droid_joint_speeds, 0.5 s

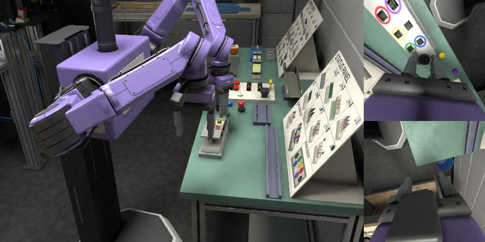R joints 123 64 83 114 -18 -133 7, 420 -259 182, 0 0 -100, 100 6 0, 70. L joints 148 17 47 113 -19 -72 128, 408 57 92, 0 0 -100, -75 66 0, 36. Torso joints 656. Camera 662 -1039 672, -29 82 -49, 95 31 -4

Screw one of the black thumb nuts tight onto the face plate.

[0.00, 0.00, 0.00, 0.00, 0.00, 0.00, 0.00, 0.26, -0.38, 0.28, 0.39, 0.01, -0.34, -0.36, -1.39, 0.75, -0.001]
